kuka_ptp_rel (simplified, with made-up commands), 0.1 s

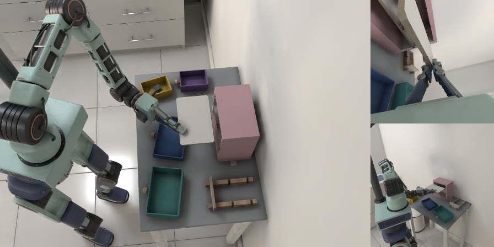R joints -93 75 -24 118 -76 66 94, 420 212 961, 93 -36 2, -1 1 100, 5. Torso joints 439. Base. Camera 591 -282 2073, -13 42 -90, 96 28 -1

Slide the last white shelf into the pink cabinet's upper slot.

PTP_REL {A1 0.19, A2 0.35, A3 0.01, A4 -0.50, A5 0.01, A6 0.02, A7 -0.12}
GRIP(0.0)
